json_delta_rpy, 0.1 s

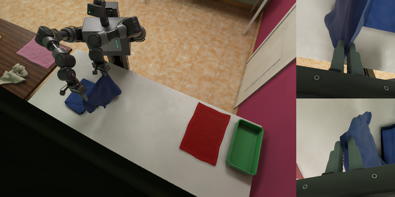R 660 -93 303, 28 24 -93, -43 -83 -35, 11. L 465 14 304, 0 0 -100, -46 -89 0, 7. Base. Camera 1158 307 1272, -45 2 -89, 2 100 1

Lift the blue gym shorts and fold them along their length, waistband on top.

{"right": {"grip": 0.06}, "left": {"position": {"x": -0.9, "y": 0.4, "z": 0.6}, "grip": 0.05}}
